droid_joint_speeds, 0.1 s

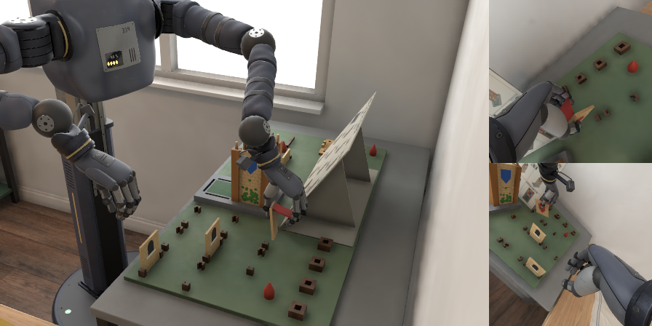R joints 89 80 -99 119 77 -45 13, 481 -300 214, 0 0 -100, 86 50 0, 17, tips 15 31 125, 21 63 125, 4 62 126, -13 63 121, -28 65 109. L joints 84 7 -112 63 63 -63 88, 652 31 96, -12 -4 -99, -94 -31 13, 37, tips 16 -20 124, 21 -72 125, 4 -72 125, -13 -76 122, -27 -72 109. Torso joints 763. Base. Camera 1214 -785 784, -56 68 -48, 76 65 2

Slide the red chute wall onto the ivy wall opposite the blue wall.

[0.02, 0.00, 0.02, 0.00, 0.04, -0.03, -0.02, 0.82, 0.000, 0.000, 0.000, 0.000, 0.000, 0.000, 0.000, 0.000, 0.000, 0.000, 0.000, 0.000, 0.000, 0.000, 0.000, 0.38, 0.07, -0.05, 0.22, 0.31, -0.13, -0.05, 0.80, -0.010, -0.020, -0.001, 0.001, 0.033, -0.003, 0.000, 0.031, -0.006, 0.008, 0.024, -0.007, 0.001, 0.028, 0.000, -0.013, 0.000, 0.000, 0.00]
